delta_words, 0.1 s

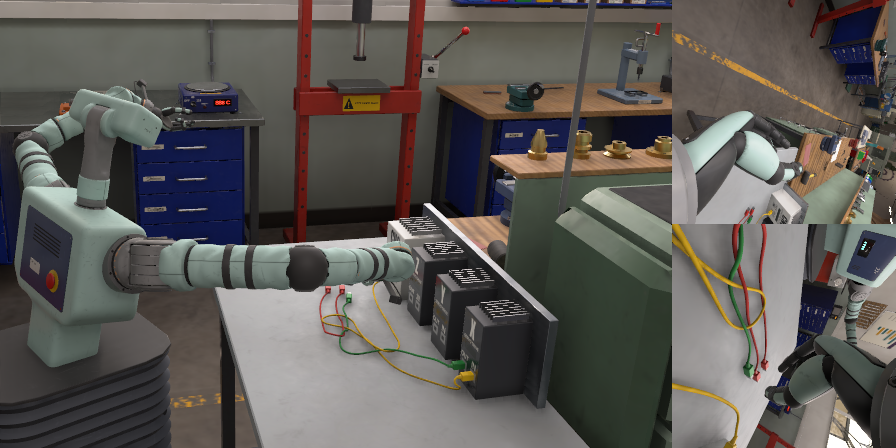R 89 831 1768, 14 59 79, -99 8 12, 14, tips 13 21 104, 13 58 105, 5 37 63. L -406 572 2316, 99 -17 0, -16 -90 -41, 13, tips 13 -21 104, 13 -58 105, 5 -36 62. Base. Camera 914, 1 36 93, 100 -4 0

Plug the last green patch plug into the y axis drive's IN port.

R left 8 down 11 away 25 tipnear 8 ccw 1 tipleft 4 open 1t500500500i499500501m500500500 L right 0 tipaway 0 close 1t500500500i500500500m500500500
